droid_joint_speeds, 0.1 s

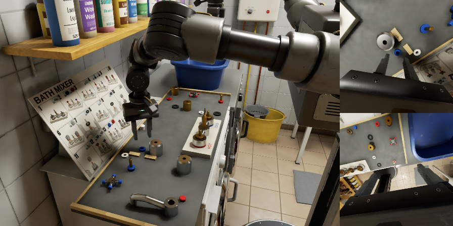R joints 142 45 -124 112 -83 34 148, 454 -358 1178, 0 0 -100, 0 -100 0, 110. L joints 103 11 -124 79 -61 19 106, 597 152 928, -1 0 -100, 80 60 -1, 38. Torso joints 755. Base. Camera 274 831 1407, 27 -84 -47, -95 -31 -1

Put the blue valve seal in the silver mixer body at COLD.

[0.00, 0.00, 0.00, 0.00, 0.00, 0.00, 0.00, 0.00, -0.14, -0.04, -0.03, -0.13, 0.06, -0.06, -0.05, 0.65, 0.000, 0.000, 0.000, 0.00]
